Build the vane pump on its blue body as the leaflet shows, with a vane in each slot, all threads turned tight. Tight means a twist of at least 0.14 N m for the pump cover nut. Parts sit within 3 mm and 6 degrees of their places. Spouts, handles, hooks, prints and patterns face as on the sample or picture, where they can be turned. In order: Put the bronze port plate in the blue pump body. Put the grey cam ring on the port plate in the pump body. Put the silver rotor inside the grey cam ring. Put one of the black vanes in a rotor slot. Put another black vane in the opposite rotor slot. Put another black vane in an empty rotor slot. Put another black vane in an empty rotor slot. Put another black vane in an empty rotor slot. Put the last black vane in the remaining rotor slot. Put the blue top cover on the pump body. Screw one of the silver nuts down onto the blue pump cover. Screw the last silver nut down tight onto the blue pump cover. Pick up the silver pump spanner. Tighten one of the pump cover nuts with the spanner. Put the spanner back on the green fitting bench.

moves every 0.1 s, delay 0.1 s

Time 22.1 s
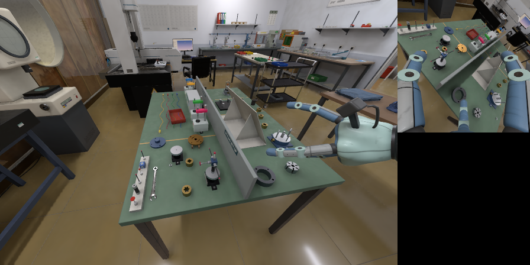C538 R559556315449551569580497560142t500418647i571541647m429541647e521517219

hold
B504499500
B515495499
B529490498
B542486497
B551484497
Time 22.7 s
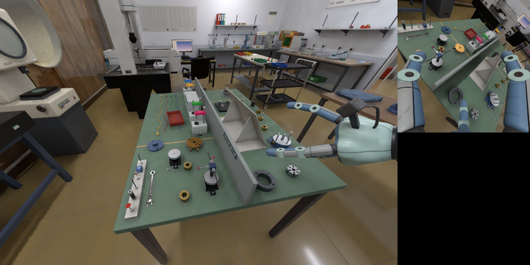C538 R560556315449551570580497560142t500418647i571541647m429541647e521517219

B555483497
B554483497
B548484497
B539487498
B527491499
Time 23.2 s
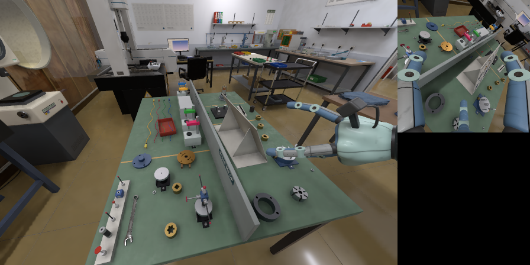C538 R559556314449551569580498560142t500418647i571541647m429541647e521517218

B513496499
hold
hold
hold
hold
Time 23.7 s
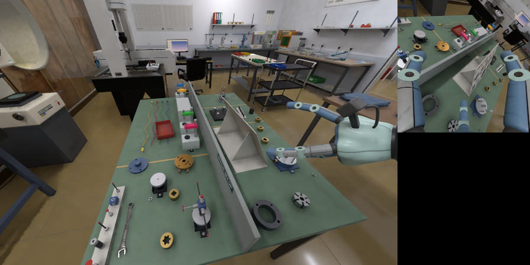C538 R559556315449551569580497560142t500418647i571541647m429541647e521517219

hold
hold
R497501501497498501500t500502500i498499500m502499500
R493503504492496502500t500512500i490494500m510494500
R487507507485493503500i490494500m510494500
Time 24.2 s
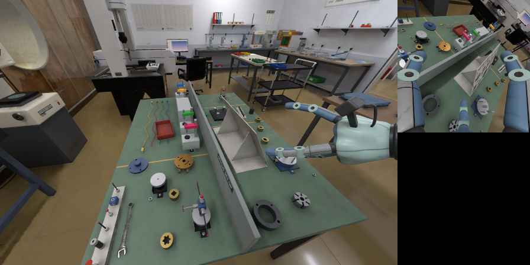C538 R558557315446554565578502563139t500422647i567539647m433539647e524516219

R481510509478490503500t500510499i491495499m509495499
R478512512473489501500t500507499i497498499m503498499
R475514515472490497500t500505500i496498500m504498500
R472515519471491492500t500498501i494497501m506497501
R469516522472493488500t500509503i479488501m521488501
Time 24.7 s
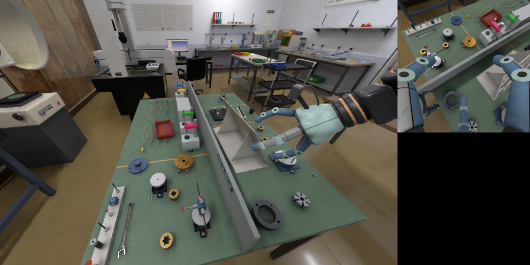C538 R545565322441578521567533567115t500434647i557533647m443533647e545512229

R462517527476495483500t500501500i499499500m501499500
R455518531480497479500t500514500i486492500m514492500
R450521531487500479500t500497498i510505499m490506499
R448525531493501480500i508505499m492505499
R449529529498502483500
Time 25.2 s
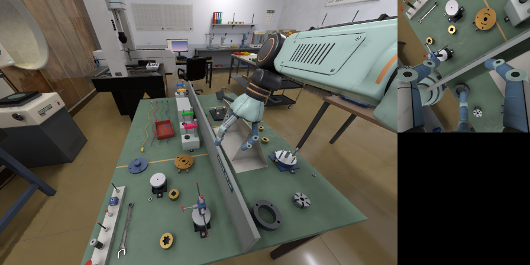C538 R521577337474596489576527559104t500438647i551529648m448530648e550517257

R451534527501503487500
R454538525503503490500
R457542525504503491500
R460546524505502493500
R463549523505502495500
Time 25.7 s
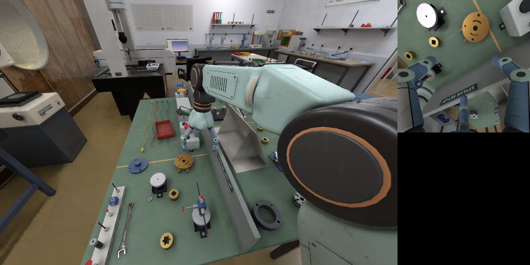C538 R497599352495600494583507556113t500436646i556532647m444532647e536528276

R468552522504502497500
R473553522504502498500
R480549519503501499500
R485543516502501499500
R492531512
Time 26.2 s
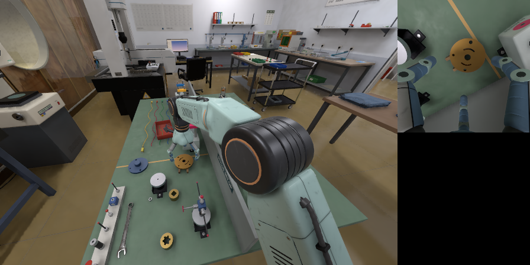C538 R483625363501600499584500554113t500436646i556532647m444532647e524543289

R497519507
R500508503
hold
hold
hold
R501505501
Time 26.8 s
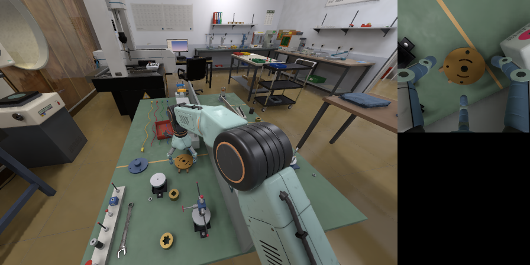C538 R482631365500600500584500554113t500436646i556532647m444532647e523545291

R501510501
R500514501
R500516501
R500514500
R500510500
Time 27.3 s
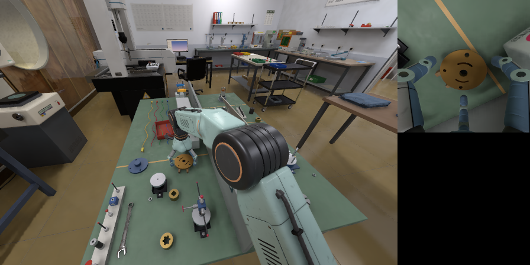C538 R482637365500600500584500554113t500436646i556532647m444532647e522548292

R500505500
hold
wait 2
Rt500508500i496498500m504498500
hold
Ri496497500m504498500
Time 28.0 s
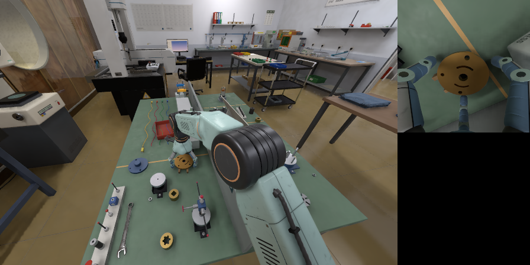C538 R482639365500600500584500554107t500440646i554531647m446531647e522548293

Rt500501500i496497500m504497500
Ri496497500m504497500
Rt500495500i496498500m504497500
Ri496498500m504498500
Ri496498500m501500500
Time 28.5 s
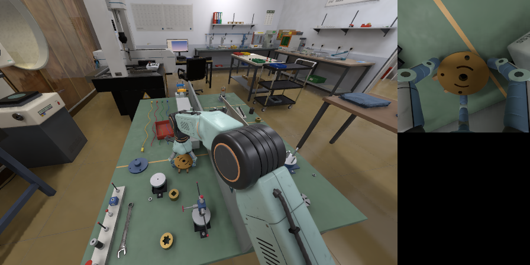C538 R482639365500600500584500554099t500438646i547527647m451528647e522548293

Rt500499500i496498500
Rt500508500i494496500m507496500
Rt500518500i482490498m519489498
Rt500525498i472484494m529483494
Rt500524497i470483493m531483493
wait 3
R500494500
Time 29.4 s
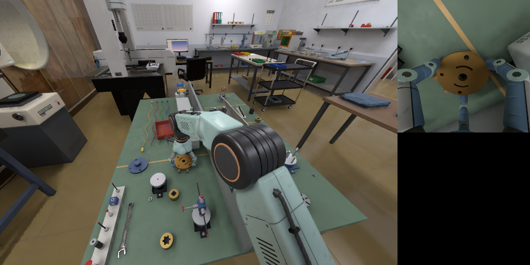C538 R482639365500600500584500554091t500445647i545526647m454527646e522548293

R501487499
R504478496505499502500
R509468491510498505500
R515458485516496507500
R520453481521494507500
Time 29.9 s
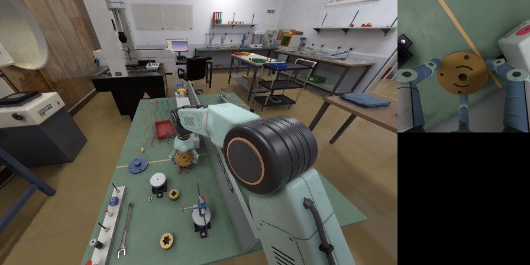C538 R485626362494599514583497556091t500445647i545526647m454527646e530534281

R523449478520492505500
R525447477517492503500
R529449478513492500500
R535453477510492497500
R544462478508493494500
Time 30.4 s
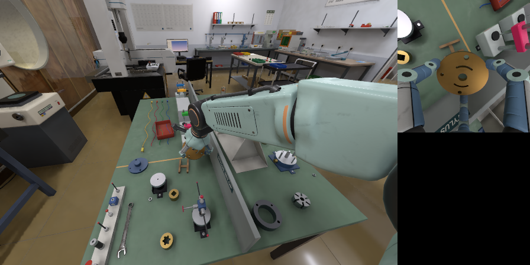C538 R500599351485590542573482565091t500445647i545526647m454527646e548515250

R551473480506493493500
R555484482503493492500
R559492483502494491500
R560498484502494491500
R560502485501494490500
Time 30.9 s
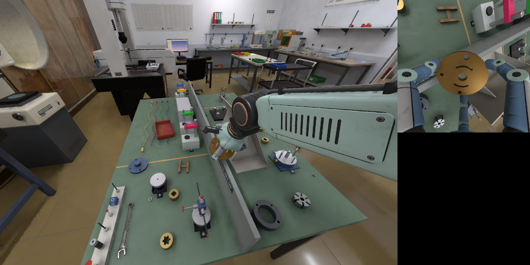C538 R531591340492588548560466572091t500445647i545526647m454527646e556512228

R560506485500494489500
R560509485500494489500
R559512488500495489500
R560513492500495488500
R560514501498494488500
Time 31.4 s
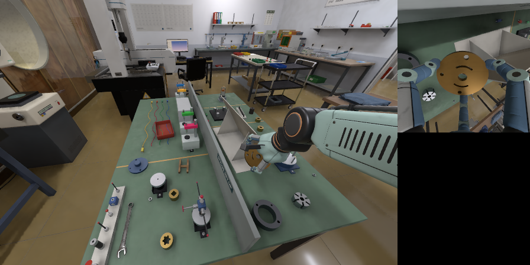C538 R563596333503587548544455578091t500445647i545526647m454527646e549512221

R559515509496494489500
R556517521495495491500
R552517531493495493500
R549517538489495495500
R545517542486494498500
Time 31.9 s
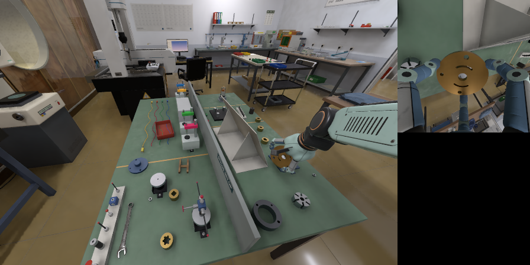C538 R593605345511592538528461588091t500444647i545525647m454527646e553514246

R543517544483494502500
R542517543480494504500
R535514536481495504500i470484493
R527510528485496504500
R518505519490497503500
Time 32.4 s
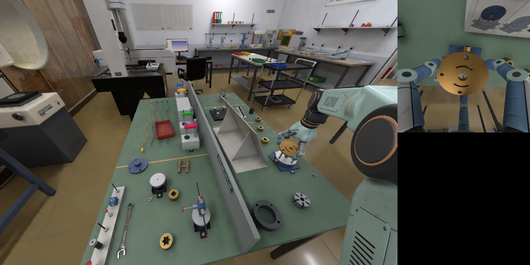C538 R613614363501600505519495598091t500445647i545526647m454527646e573535283

R511503511494498502500
R505500505
R501499501500500500500
hold
hold
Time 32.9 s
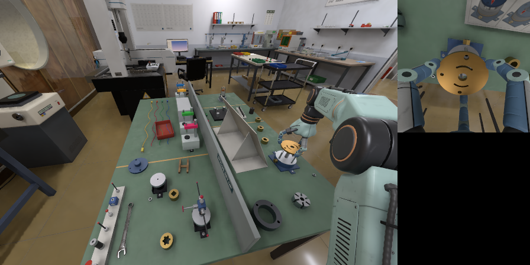C538 R616616366499600500518501598091t500445647i545526647m454527646e577542289

R500501501
R500504501
R500506501
R500507500500499499500
R500508500
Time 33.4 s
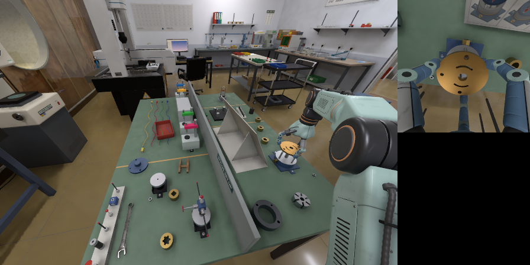C538 R616619367499600500517500598091t500445647i545526647m454527646e577542290

R499507500500500500500
R500505500
R500502500
R500501500
hold
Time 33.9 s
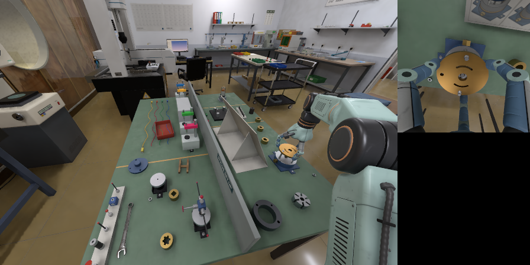C538 R616622367499600500517500598091t500445647i545526647m454527646e577543290

hold
R500499499
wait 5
R499498499
hold
hold
Ri471483493m531484493
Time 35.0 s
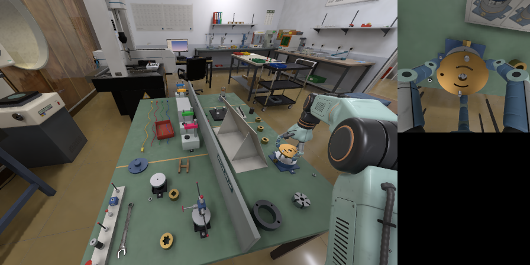C538 R616622367499600500517500598091t500445647i545526647m454527646e577543290

hold
R500501500
R500505500
R500509500
R500512500
R500514500
R500514500
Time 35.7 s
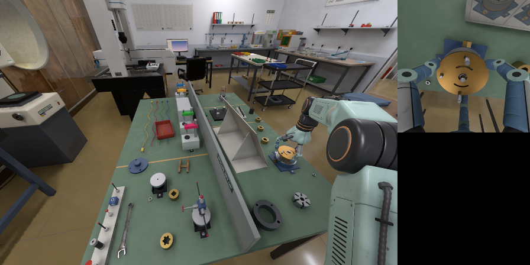C538 R616627367499600499517501598091t500445646i545526647m454527646e578544291

R500512499
R499508499
R499504500
R500501500
hold
